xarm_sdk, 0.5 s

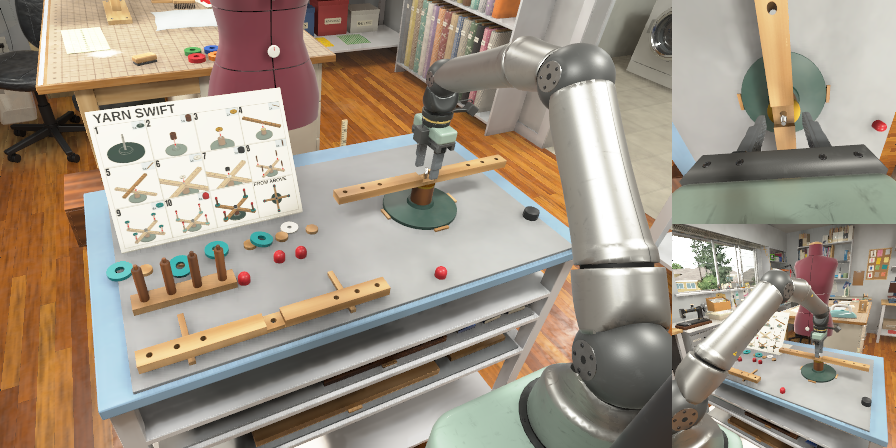R 659 -138 126, 0 0 -100, -100 2 0, 52. Base. Camera -119 496 714, 70 -36 -62, -42 -91 5
arm.set_servo_cartesian([658.6, -137.9, 126.1, -180.0, 0.0, -90.9])
arm.set_gripper_position(400)
base.move(0.0, 0.0, 0.0)

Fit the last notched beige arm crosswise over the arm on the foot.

arm.set_servo_cartesian([614.9, -52.6, 137.5, -180.1, -5.5, -90.9])
